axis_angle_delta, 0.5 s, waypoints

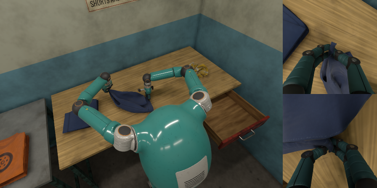R 498 -111 818, 1 -1 -100, 97 -25 1, 0, tips 0 -5 144, 12 6 147, -12 3 147. L 658 183 935, 42 1 -91, 31 -94 14, 0, tips 0 10 146, 12 -5 147, -12 -6 147. Base. Camera -338 269 1871, 63 -24 -73, -43 -90 -8

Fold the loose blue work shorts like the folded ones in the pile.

right position: 0.0 0.0 -0.1; rotation: -0.53 0.80 0.28 0.2; thumb: 0.0 2.1 -1.2; index: 0.0 -1.9 -0.9; middle: 0.0 -1.9 -1.0
left position: 0.0 0.0 0.0; gripper: 5.4; thumb: 0.0 2.6 0.0; index: 0.0 -3.0 0.0; middle: 0.0 -3.0 0.0
base: 0.0 0.0 0.0
